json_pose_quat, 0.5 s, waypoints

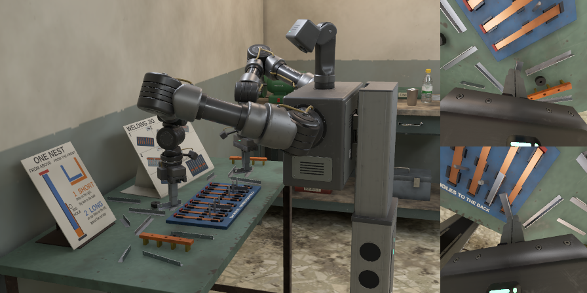R 383 -186 90, 0 -1 -100, 76 -65 1, 0. L 472 234 90, 2 1 -100, -79 62 -1, 0. Base. Camera -288 1607 655, 38 -89 -24, -92 -39 -3
{"right": {"position": [0.383, -0.186, 0.090], "rotation": [0.003, 0.909, 0.417, 0.000], "gripper": 0.000}, "left": {"position": [0.472, 0.234, 0.090], "rotation": [0.008, -0.436, 0.900, -0.001], "gripper": 0.000}, "base": [0.000, 0.000, 0.000]}

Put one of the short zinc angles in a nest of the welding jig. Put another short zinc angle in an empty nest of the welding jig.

{"right": {"position": [0.382, -0.082, 0.090], "rotation": [0.000, 0.999, 0.040, 0.000]}, "left": {"position": [0.380, 0.128, 0.089], "rotation": [0.003, -0.067, 0.998, -0.002]}}
